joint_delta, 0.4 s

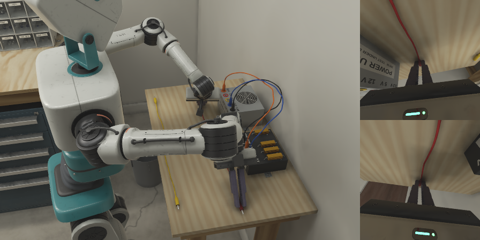R joints 106 32 -130 99 -93 96 -18, 433 -349 17, -11 -63 -77, 98 -18 0, 10. L joints 95 11 -114 85 -108 99 -37, 525 175 17, 24 59 -77, -93 38 0, 10. Torso joints 388. Base. Camera 20 -934 954, 26 72 -65, 94 -35 -1

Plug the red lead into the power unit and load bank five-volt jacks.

R570552535538532525518490 L554543556534544522528490 B500500500
